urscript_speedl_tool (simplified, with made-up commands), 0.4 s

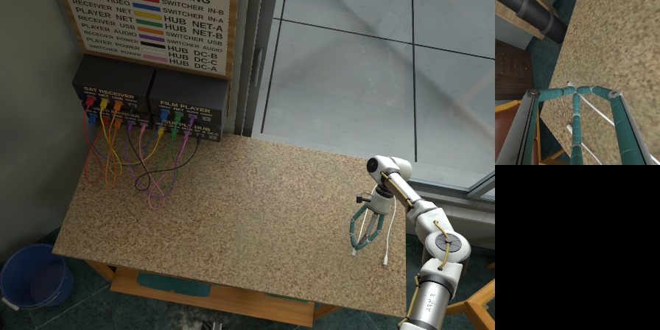R 488 1357 378, -28 71 -65, 28 71 65, 5, tips 0 -13 199, 7 1 198, -7 1 199. Base. Camera 1419, 8 89 44, 100 -8 0

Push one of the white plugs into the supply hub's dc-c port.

speedl(in_tool([0.004, -0.003, -0.002, 0.00, -0.02, -0.04]), a=5)
rq_move(251)
set_thumb([0.000, 0.000, 0.000])
set_index([0.000, 0.000, 0.000])
set_middle([0.000, 0.000, 0.000])
set_base([0.000, 0.000, 0.000])
